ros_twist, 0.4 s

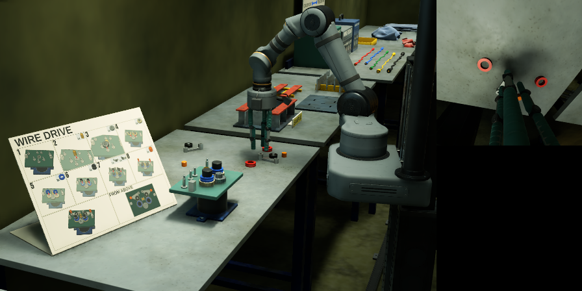R 388 -276 54, -1 0 -100, 77 -64 0, 38. Base. Camera 181 1736 699, 17 -94 -31, -98 -18 1

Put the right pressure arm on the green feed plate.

twist: {linear: {x: 0.000, y: 0.003, z: -0.049}, angular: {x: 0.00, y: 0.00, z: 0.02}}
gripper: {position: 0.030}
cmd_vel: {linear: {x: 0.000, y: 0.000}, angular: {z: 0.000}}
